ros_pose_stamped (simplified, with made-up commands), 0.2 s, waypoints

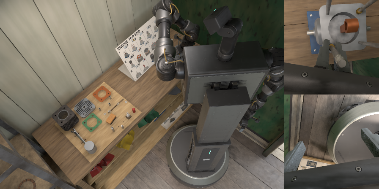R 107 -324 538, 0 0 -100, -97 26 0, 110. L 479 138 1008, 36 18 -91, 44 -90 0, 10. Base. Camera -653 313 2332, 52 6 -85, -3 -100 -9
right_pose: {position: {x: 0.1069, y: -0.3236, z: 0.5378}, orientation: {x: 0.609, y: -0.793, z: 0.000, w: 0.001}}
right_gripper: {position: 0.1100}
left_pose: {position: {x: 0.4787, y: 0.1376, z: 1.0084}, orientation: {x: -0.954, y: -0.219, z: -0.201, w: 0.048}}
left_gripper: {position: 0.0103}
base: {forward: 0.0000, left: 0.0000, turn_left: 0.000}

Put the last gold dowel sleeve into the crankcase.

right_pose: {position: {x: 0.1069, y: -0.3232, z: 0.5379}, orientation: {x: 0.609, y: -0.793, z: 0.000, w: 0.001}}
left_pose: {position: {x: 0.4788, y: 0.1375, z: 0.9833}, orientation: {x: -0.954, y: -0.219, z: -0.201, w: 0.046}}
left_gripper: {position: 0.0074}
